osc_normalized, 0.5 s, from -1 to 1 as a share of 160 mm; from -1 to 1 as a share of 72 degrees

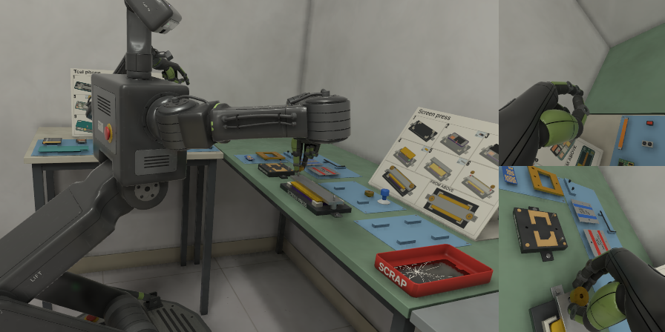R 474 -141 69, 1 -1 -100, 85 53 0, 21, tips 15 27 124, 23 62 125, 6 64 125, -10 43 56, -22 41 51. L 327 468 230, 31 15 -94, -85 -39 -34, 0, tips 33 -78 94, 29 -110 121, 5 -40 64, -10 -37 59, -22 -38 55. Base. Camera -331 -1019 403, 55 78 -28, 83 -55 8

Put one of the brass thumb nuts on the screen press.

[-0.004, 0.004, -0.021, 0.000, 0.000, 0.000, 0.88, 0.000, 0.000, 0.000, 0.000, 0.000, 0.000, 0.000, 0.000, 0.000, 0.000, 0.000, 0.000, 0.000, 0.000, 0.000, 0.000, 0.000, 0.000, 0.000, 0.000, 0.000, 1.00, 0.000, 0.000, 0.000, 0.000, 0.000, 0.000, 0.000, 0.000, 0.000, 0.000, 0.000, 0.000, 0.000, 0.000, 0.000, 0.000, 0.000, 0.000]
